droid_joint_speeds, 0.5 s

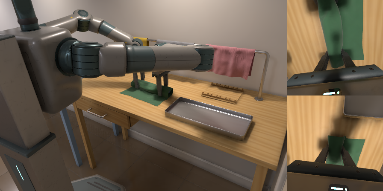R joints 78 47 -90 105 80 -83 -20, 584 -268 822, 0 0 -100, -98 20 0, 49. L joints 99 -3 -124 76 -71 60 -31, 622 -87 823, 0 0 -100, -98 21 0, 49. Torso joints 681. Base. Camera -428 -751 1419, 75 46 -48, 48 -87 -8

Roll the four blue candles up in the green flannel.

[0.01, -0.01, 0.01, -0.04, 0.01, -0.01, -0.03, 0.62, -0.01, -0.01, 0.01, -0.06, 0.01, 0.03, -0.04, 0.61, 0.000, 0.000, 0.000, 0.000]
